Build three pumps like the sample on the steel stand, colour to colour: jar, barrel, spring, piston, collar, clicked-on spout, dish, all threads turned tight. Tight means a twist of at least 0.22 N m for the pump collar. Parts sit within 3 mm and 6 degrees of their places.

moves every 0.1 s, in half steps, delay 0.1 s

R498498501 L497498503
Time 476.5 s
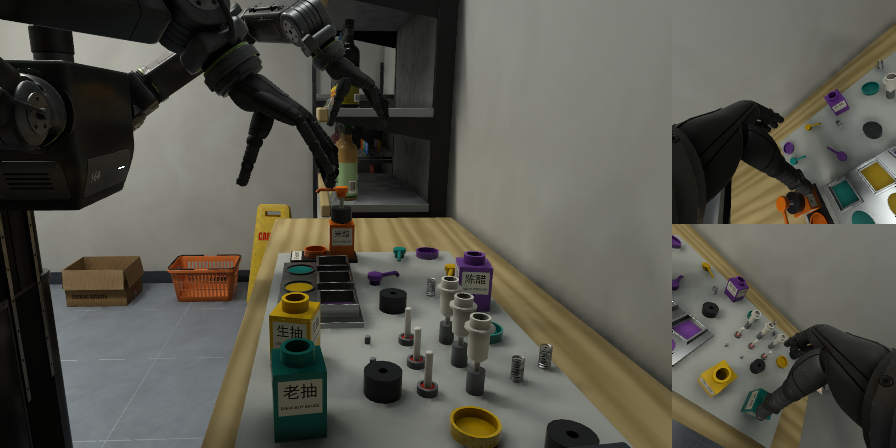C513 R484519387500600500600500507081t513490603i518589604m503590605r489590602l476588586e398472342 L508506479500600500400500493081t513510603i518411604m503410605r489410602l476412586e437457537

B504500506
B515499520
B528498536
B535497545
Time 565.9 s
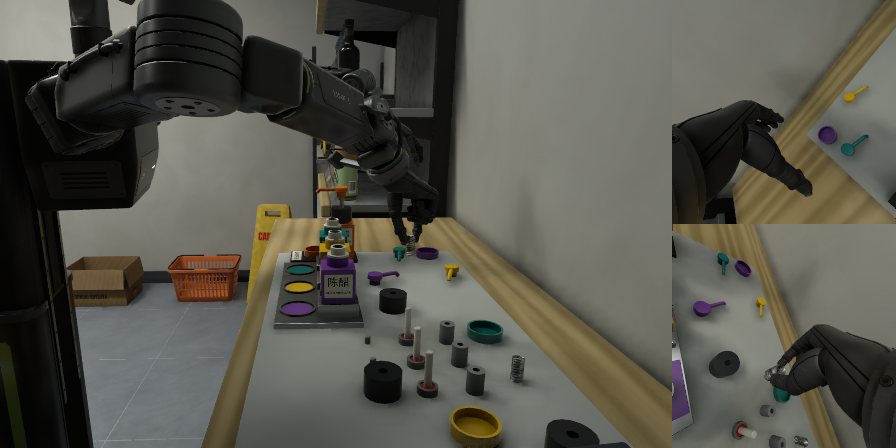C513 R525548437508599490575500566005t513527604i513551605m505538555r492535548l482534544e464487364 L534530532501600500402500519081t513510603i518411604m503410605r489410602l476412586e442480567

R410460582497462497500
R410464584497462497500
R410468582495462497500
R418476575495462495500
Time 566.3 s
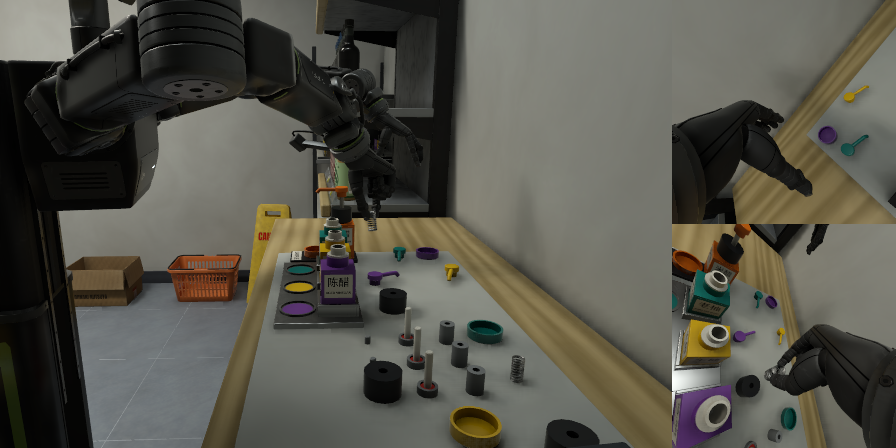C513 R510542451513599490558500581005t513527604i513551605m505538555r492535548l482534544e465483368 L534530532501600500402500519081t513510603i518411604m503410605r489410602l476412586e442481566

R429488566497464495500e520480532
R446502548499468496500
R463512530499474498500
R479512515501482498500
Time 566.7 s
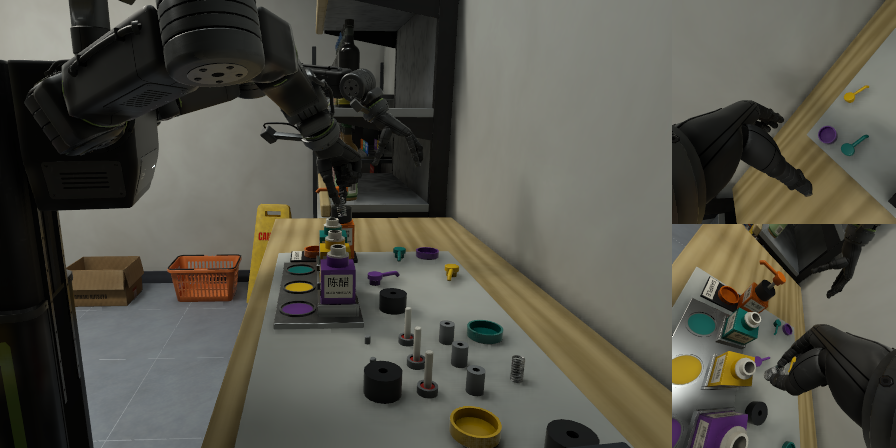C513 R499540461518598491541501591005t513527604i513551605m505538555r492535548l482534544e468481372 L534530532501600500402501519081t513510603i518411604m503410605r489410602l476412586e442480566

hold
hold
R498498499500500500500
hold
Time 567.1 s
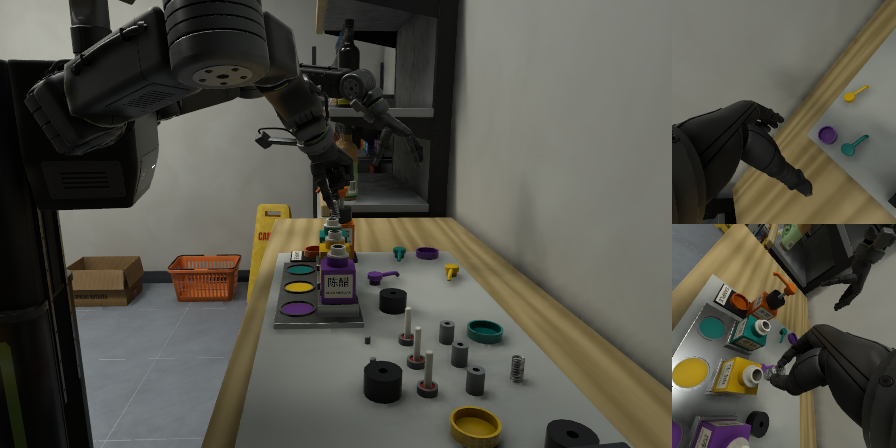C513 R497541463519598492535500593005t513527604i513551605m505538555r492535548l482534544e468481372 L534531532501600500402501519081t513510603i518411604m503410605r489410602l476412586e442480567

hold
R498510501
R498522501
R498528501
R498526501
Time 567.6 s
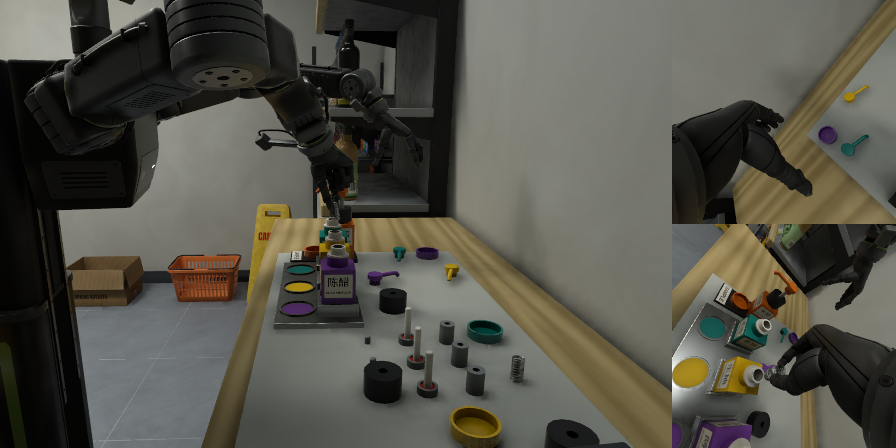C513 R497543463519598492536501593005t513527604i513551605m505538555r492535548l482534544e469483372 L534530532501600500402501519081t513510603i518411604m503410605r489410602l476412586e442480567

R498520501
R498514501498500499500
R496508501
R496504501499500502500
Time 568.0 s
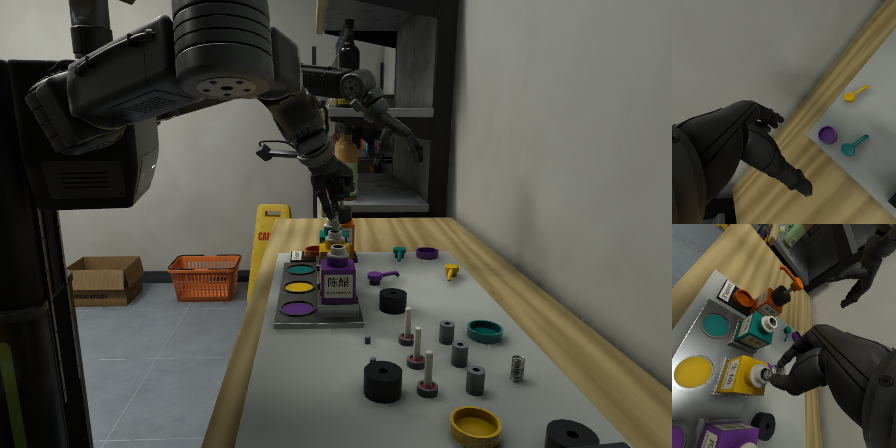C513 R497547463519598492536501593005t513527604i513551605m505538555r492535548l482534544e470484373 L534531532501600500402501519081t513510603i518411604m503410605r489410602l476412586e442480567

R496502499502500507500
R498500499505502512500
R503502497508502517500
R505506497509500521500
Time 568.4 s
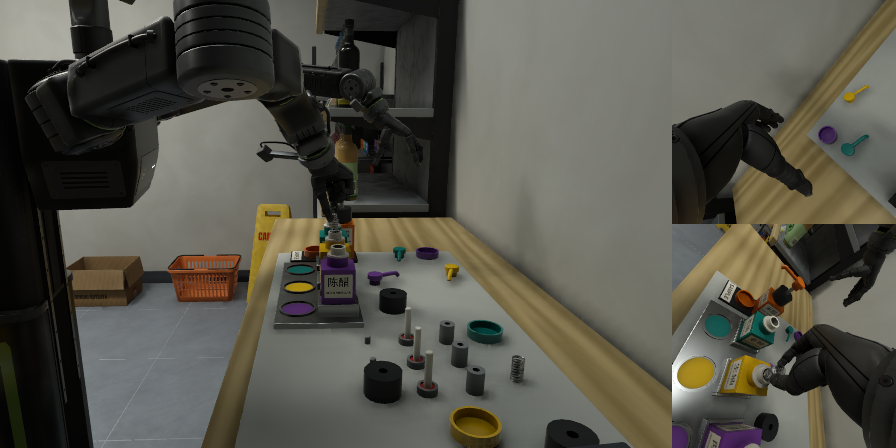C513 R497548463515599493536501593005t513527604i513551605m505538555r492535548l482534544e470485373 L534530532501600500402501519081t513510603i518411604m503410605r489410602l476412586e442480567

R507510496508500523500
R507514498509500521500
R503516497507500514500e503508503
R501516498
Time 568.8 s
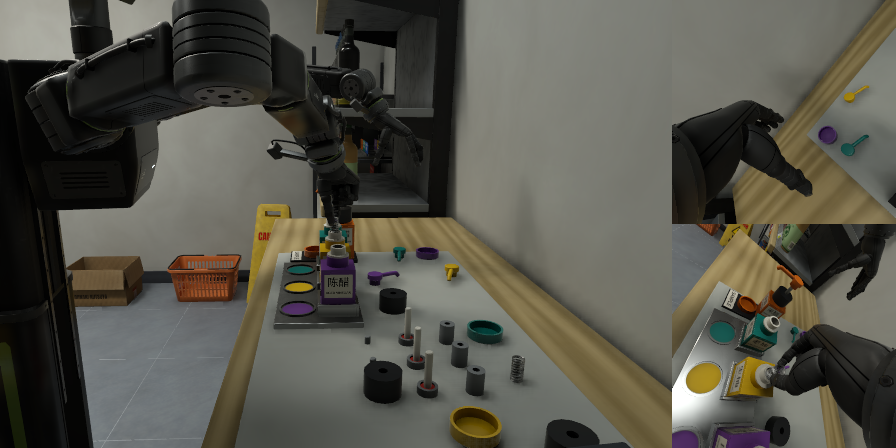C513 R498550463502600498536501593005t513527604i513551605m505538555r492535548l482534544e470487372 L534531532501600500402501519081t513510603i518411604m503410605r489410602l476412586e442480567

R496512499501500502500
hold
hold
hold
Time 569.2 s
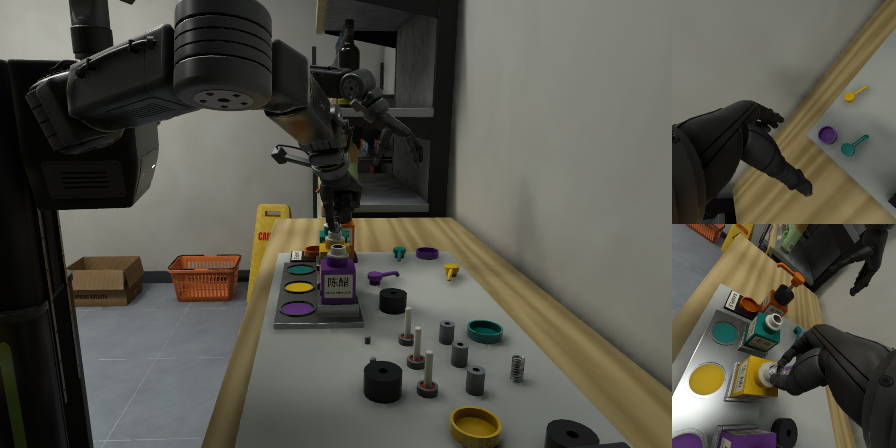C513 R498552462500600499536501593005t513527604i513551605m505538555r492535548l482534544e470487372 L534531532501600500402501519081t513510603i518411604m503410605r489410602l476412586e442480567

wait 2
R498500499
hold
R501500498
hold
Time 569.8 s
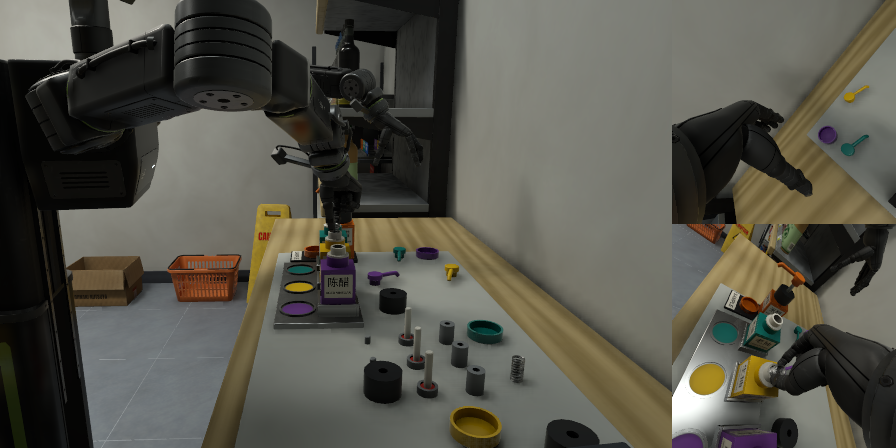C513 R498552462500600499536501593005t513527604i513551605m505538555r492535548l482534544e470487372 L534531532501600500402501519081t513510603i518411604m503410605r489410602l476412586e442480567

hold
hold
hold
hold
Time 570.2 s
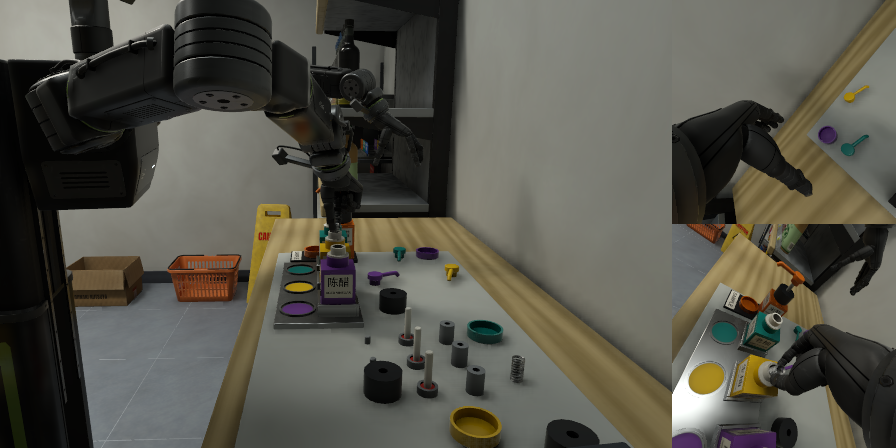C513 R498552462500600499536501593005t513527604i513551605m505538555r492535548l482534544e470487372 L534531532501600500402501519081t513510603i518411604m503410605r489410602l476412586e442480567

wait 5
Rt501505499i501494499
Rt500502500i500498500
Rt500499500i500501500
R496496499t500499500
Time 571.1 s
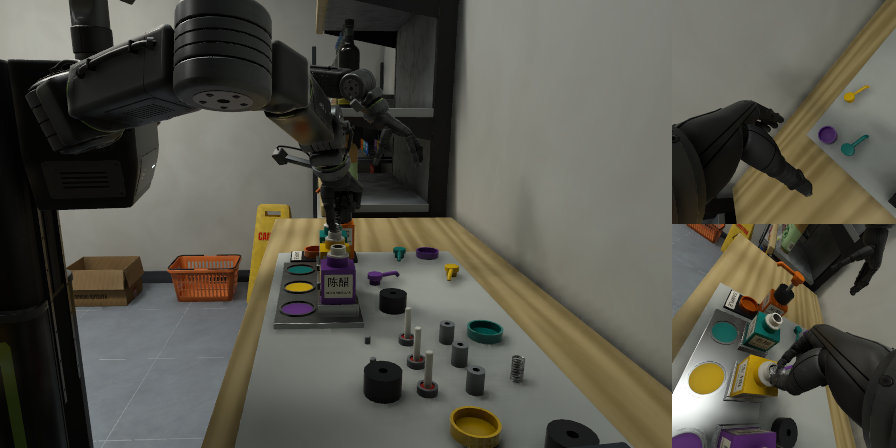C513 R498552462500600499536501593006t513526604i513552606m505538555r492535548l482534544e470487372 L534531532501600500402501519081t513510603i518411604m503410605r489410602l476412586e442480567

R499480498t500498500i500502500
R505466489t500498500i500502500
R523466467500504500500t500494500i500506500m500500501r500500501l500500501
R545478440500508500500t500495500i500506500m500501503r500500503l500499503
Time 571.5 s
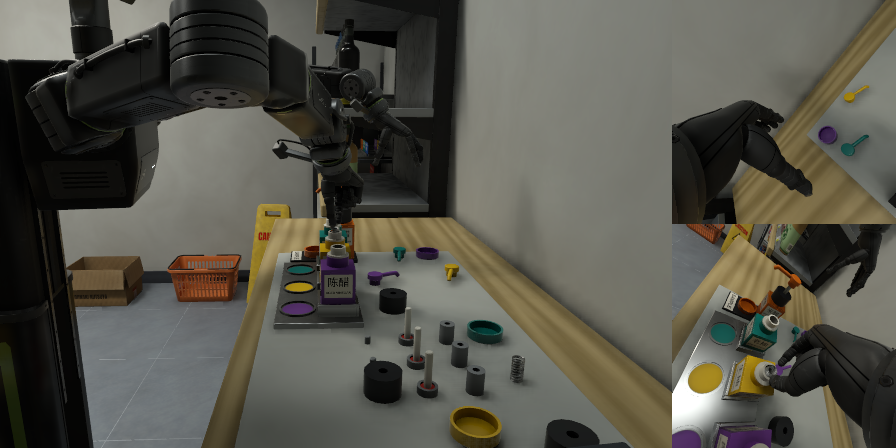C513 R500548460500600499536501593010t513523604i513555606m505538555r492535549l482534544e468486370 L534531532501600500402501519081t513510603i518411604m503410605r489410602l476412586e442480567

R561496419500514500500m500499505
R571510405500516500500m500499505r500500503l500500503e470520463
R574520402500518500500t500499500m500500502r500500503l500500502e473520468
R574524402500518500500m500500502r500500502e479520476
